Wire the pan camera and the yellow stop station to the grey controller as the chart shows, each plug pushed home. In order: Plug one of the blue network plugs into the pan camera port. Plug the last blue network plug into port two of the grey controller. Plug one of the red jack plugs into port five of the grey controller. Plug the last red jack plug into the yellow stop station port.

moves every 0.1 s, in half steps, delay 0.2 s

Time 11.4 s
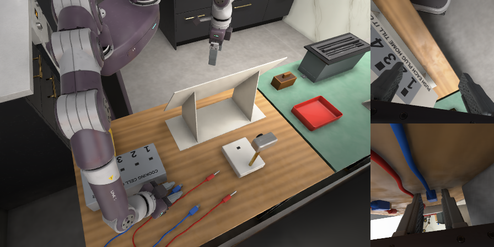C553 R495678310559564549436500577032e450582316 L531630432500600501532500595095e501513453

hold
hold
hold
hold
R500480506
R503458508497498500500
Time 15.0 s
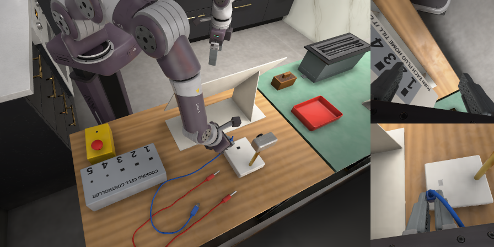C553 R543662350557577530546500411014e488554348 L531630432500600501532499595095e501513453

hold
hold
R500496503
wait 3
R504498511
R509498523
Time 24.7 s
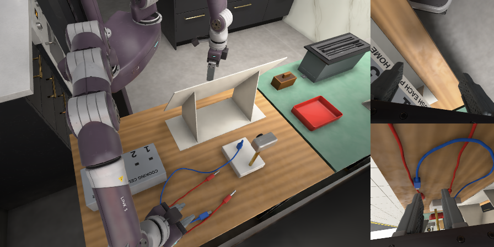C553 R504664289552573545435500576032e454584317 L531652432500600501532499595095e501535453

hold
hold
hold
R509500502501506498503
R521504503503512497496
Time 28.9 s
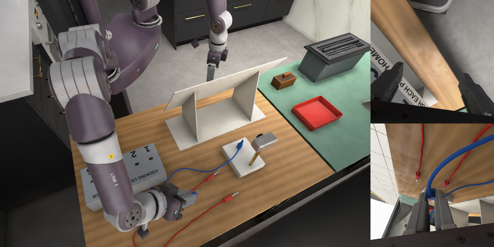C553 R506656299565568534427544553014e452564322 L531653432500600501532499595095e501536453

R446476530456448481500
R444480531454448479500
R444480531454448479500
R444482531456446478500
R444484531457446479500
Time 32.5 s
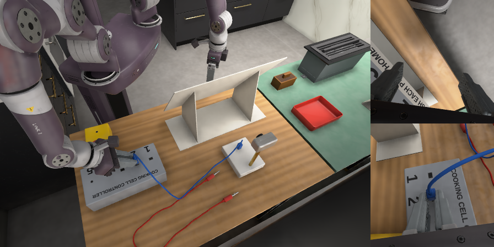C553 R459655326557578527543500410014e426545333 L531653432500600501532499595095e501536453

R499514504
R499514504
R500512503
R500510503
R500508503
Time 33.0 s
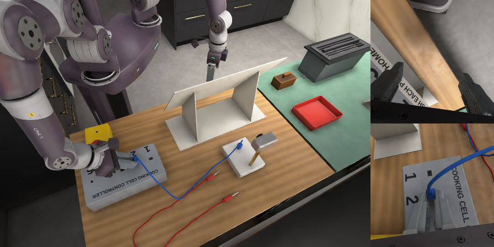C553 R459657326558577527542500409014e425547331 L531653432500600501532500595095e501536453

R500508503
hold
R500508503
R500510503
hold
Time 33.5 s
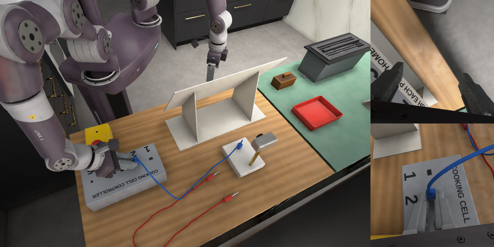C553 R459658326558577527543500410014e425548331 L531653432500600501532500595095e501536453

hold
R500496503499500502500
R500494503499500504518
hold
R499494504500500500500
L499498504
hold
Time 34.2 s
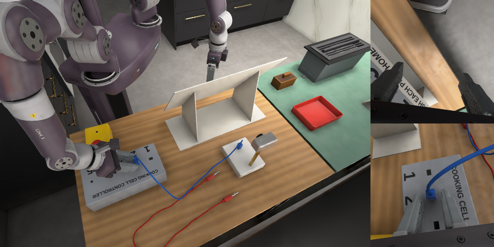C553 R459658326557578527542500409032e426547331 L531653432500600501532499595095e501536453

hold
hold
R487482497
R474464491500502500500
R463442484502512501500
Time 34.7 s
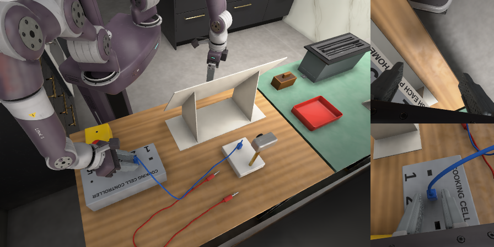C553 R459658326557578527542500409032e426547331 L531653432500600501532499595095e501536453

R460426479506524502500
R466418479515538505500
R478420476525548508500
R503438463531550510500
R523456446535550511500
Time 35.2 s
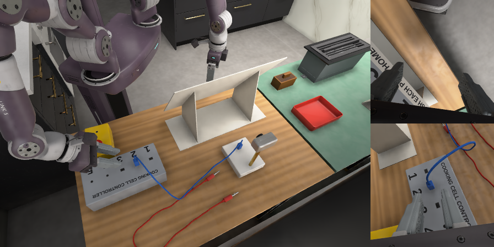C553 R450640321560578519522507403032e420536340 L531653432500600501532499595095e501536453

R537476435538548511500
R546490431539548510500
R552496436539548510500
R558498444538546511500
R566498454538546511500
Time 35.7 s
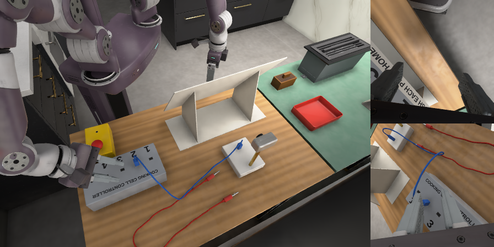C553 R458632305561577518476540411032e424534339 L531653432500600501532499595095e501536453

R571498460538546511500
R574498466538546511500
R576498470539546513500
R579500475539544513500
R581502480538544514500
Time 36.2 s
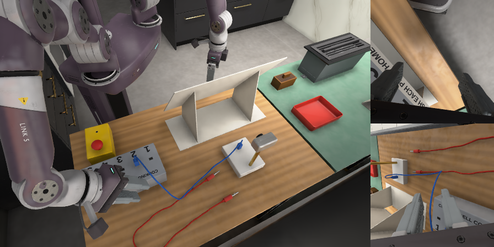C553 R477632293560577521440561448032e434541332 L531653432500600501532499595095e501536453

R581508485539546515500
R580512490539546515500
R579518497538544514500
R578526504538544514500
R573534513539546515500
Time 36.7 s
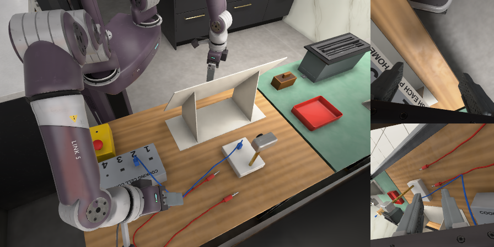C553 R498634289559576526421561501032e445549327 L531653432500600501532499595095e501536453

R568538519539546515500
R566544525539544515500
R563548528538544517500
R559554529540544518500
R555556528538544517500
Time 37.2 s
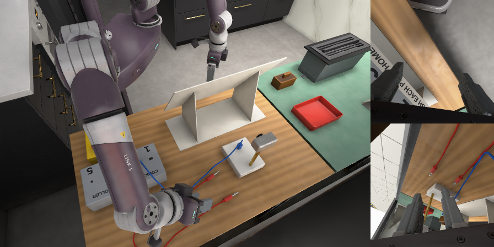C553 R517645292560575530424540552032e457559325 L531653432500600501532499595095e501536453

R549558529535542517500
R543558526534538516500
R534554521525530511500
R524544518515520507500
R512524510507508504500
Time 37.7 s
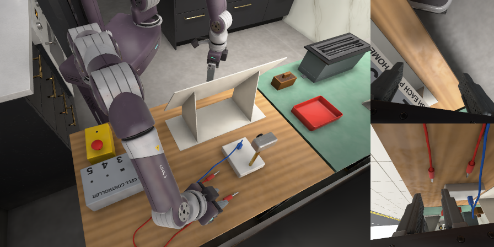C553 R530660299559573533446505584032e467572325 L531653432500600501532499595095e501536453

R503508505
hold
hold
hold
R508508507501502496500
R516520511504502493500
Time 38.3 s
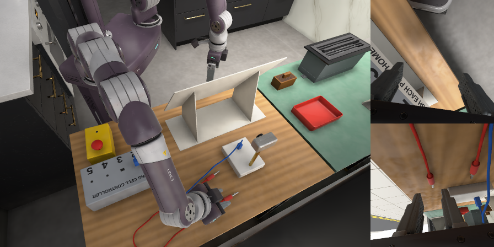C553 R533665300560573533451500587032e469578325 L531653432500600501532499595095e501536453

R523530517506502490500
R524532515506502487500
R520534514505502488500
R515530510502502491500
R508524507
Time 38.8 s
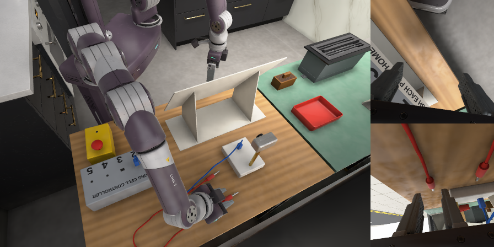C553 R537671303565567536452500588032e471586325 L531653432500600501532499595095e501536453

R502516504500500497500
R499508502
hold
hold
R497498503500500500468
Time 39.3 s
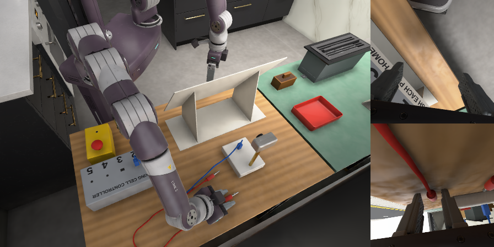C553 R540677304568564536452500588032e471594325 L531653432500600501532499595095e501536453

hold
hold
hold
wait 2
R495478503
R490456502497502500500
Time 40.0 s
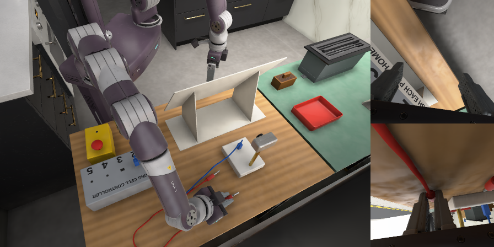C553 R539677304568564536452500588013e471594325 L531653432500600501532499595095e501536453

R484432500489502504500
R477416499479502506500
R462410492467504508500
R446408483457506510500
R431412476453506515500
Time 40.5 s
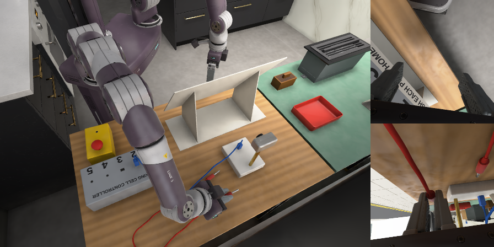C553 R536665303567568530454507589013e470577327 L531653432500600501532499595095e501536453

R424418472450506518500
R418420467449506522500
R415424467451506524500
R414428466451508527500
R408430466451508529500
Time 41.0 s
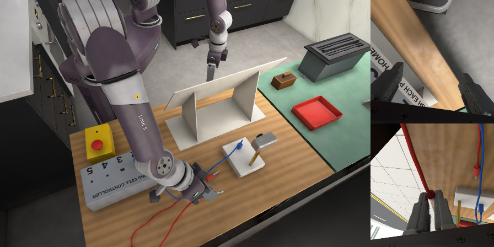C553 R521645297560580497457535583013e460544339 L531653432500600501532499595095e501536453

R401434471453508533500
R395442478455508538500
R387454490456510542500
R382470502461512543500
R382494518464512545500
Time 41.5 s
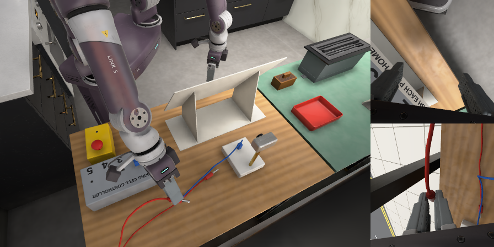C553 R497627288537583458450556566013e450527355 L531653432500600501532499595095e501536453

R385512533468514546500
R394528544478514550500
R400542552490516552500
R402552556508518549500
R404556557523518546500
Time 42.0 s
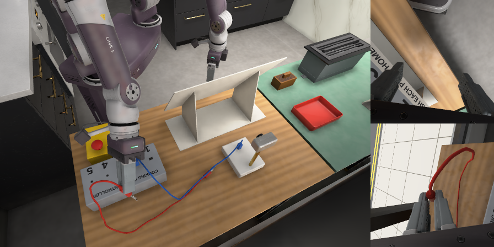C553 R464625293497571430433550554013e446526365 L531653432500600501532499595095e501536453

R412560551534518540500
R420562545535516533500
R438556529529512522500
R459544517518508513500
R479522509508504507500
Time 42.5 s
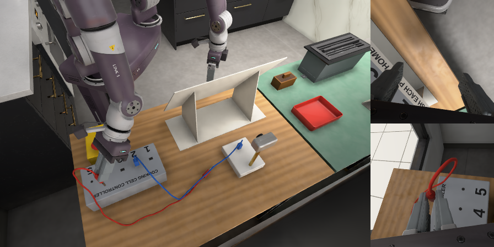C553 R441641306459575448429510570013e452532355 L531653432500600501532500595095e501536453

R493506505
R497498503500500500500
hold
hold
R486500507
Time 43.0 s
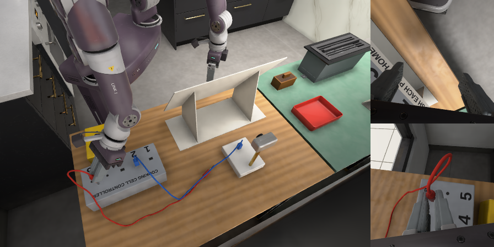C553 R435647308453576456432500573013e453536349 L531653432500600501532500595095e501536453

R473502513499500502500
R467506517
R469508518499500502500
R478510513
R485512508
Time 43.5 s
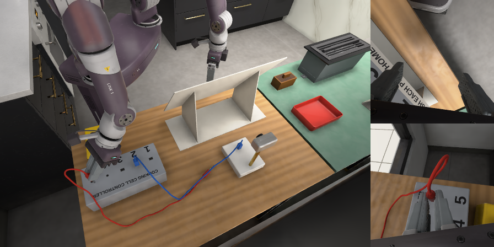C553 R432648310453576456431500573013e451537349 L531653432500600501532499595095e501536453

hold
R497502503
hold
hold
R497498503
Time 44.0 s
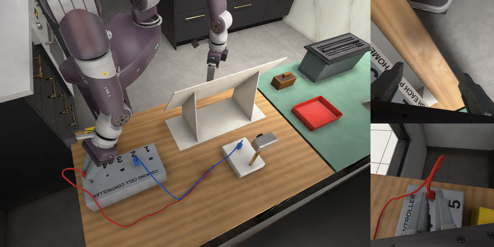C553 R427650311452576456432500573013e450539348 L531653432500600501532499595095e501536453

R497506503
R498514506
R499516504
R499516504
R497518503
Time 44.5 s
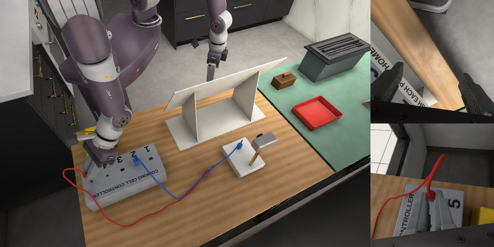C553 R427652312452575455431500573013e451540347 L531653432500600501532499595095e501536453

R497518503
R497518503
R497514503
R497512503
R497510503
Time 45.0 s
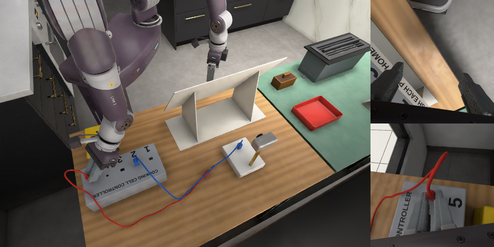C553 R428656312452575454431500573013e452544345 L531653432500600501532500595095e501536453

R497510503
R496512505501500498500
R496512505
R497512503
R497512503
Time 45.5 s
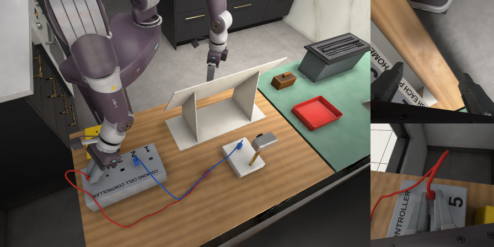C553 R428658312452575454431501572013e452546344 L531653432500600501532500595095e501536453

R497512503
hold
hold
hold
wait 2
R499498502501500498500
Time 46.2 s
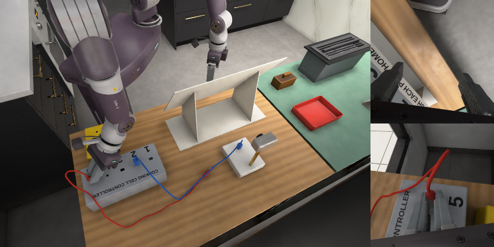C553 R428659312452574454431501573013e453547343 L531653432500600500532500595095e501536453

R497496503504500498519
hold
R497496503
hold
hold
hold
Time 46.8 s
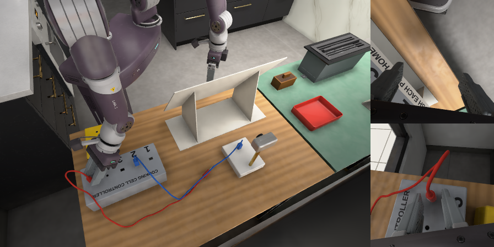C553 R427659312452575455431500573032e452546344 L531653432500600501532499595095e501536453

R507482511
R519464521498500499500
R531444529494496495500
R536428531487492491503
R538414520476486485500
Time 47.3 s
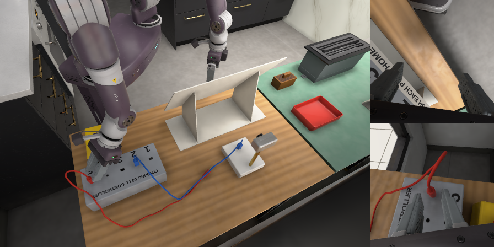C553 R430654314453575454431501572032e453543347 L531653432500600501532499595095e501536453

R538410501470482480496
R549430468471480472500
R562462440480480467500
R574486426497482463500
R578496427513482461500
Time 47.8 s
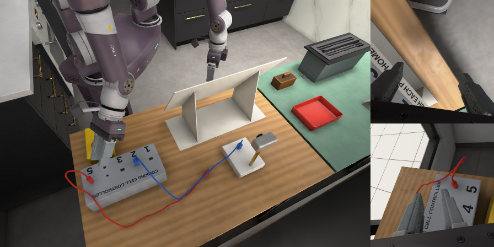C553 R441635315472570434424526560031e447528367 L531653432500600501532500595095e501536453

R583500440523484461500
R587500454528486464503
R594498464533488465500
R598498471534488466495
R602498479536490467500
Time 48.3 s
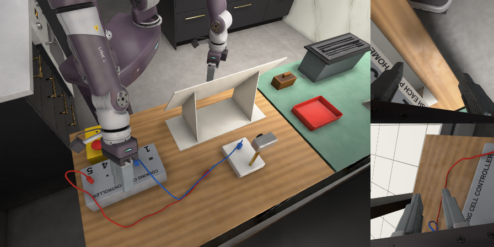C553 R464634297508582444429545555034e443528363 L531653432500600501532500595095e501536453

R604500483539490470500
R604504492540490471500e531526442
R603510499541492474500e531542448
R602514511542492478500e536552449
R598522521544490480500e540562447
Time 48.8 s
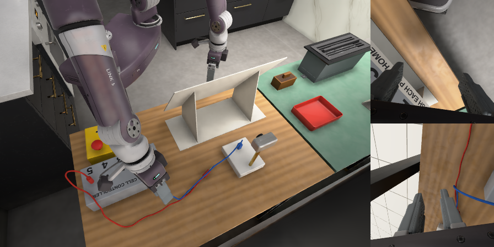C553 R491636292534591476436542564029e449530348 L531653432500600501532499595095e501536453

R590534533544490482500
R586542542547492485500
R576550547547492488500
R566558549546490489500
R551566549543492492500
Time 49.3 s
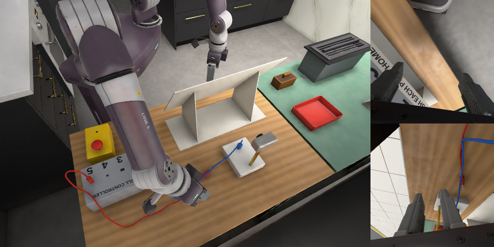C553 R514643298547588512436525572029e460547336 L531653432500600501532500595095e501536453

R535570546538494493500
R518564537528494495500
R508548528517496496500
R503526515
R499508507501500498500
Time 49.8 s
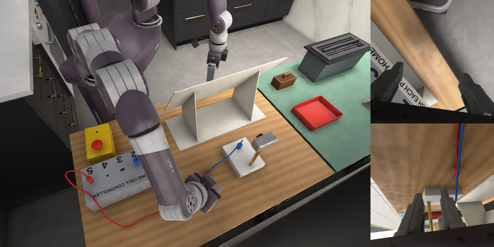C553 R526661309549575545431502572029e469572327 L531653432500600501532500595095e501536453

hold
hold
R508510512504500495500
R516522524509498492500
R518530534512498489500
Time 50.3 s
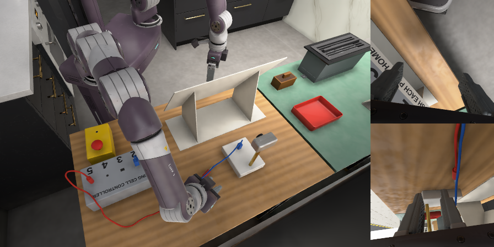C553 R527664311549573547430501572029e469576326 L531653432500600501532499595095e501536453

R514528536510498488500
R499518536507500492500
R484506534504500495500
R474500530
R472498529
